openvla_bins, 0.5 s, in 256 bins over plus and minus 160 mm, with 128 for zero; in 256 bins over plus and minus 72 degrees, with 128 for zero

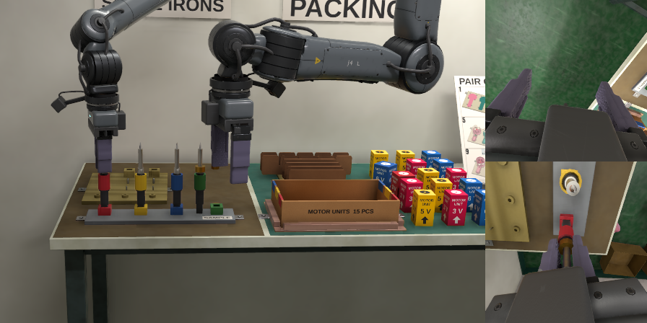R -296 7 1457, -4 96 27, 33 27 -90, 20. L -23 10 1159, -3 96 27, -33 -26 91, 94. Base. Camera 528, 3 -96 -27

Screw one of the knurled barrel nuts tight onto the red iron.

128 128 128 125 216 153 38 128 128 128 128 128 128 255 128 128 128
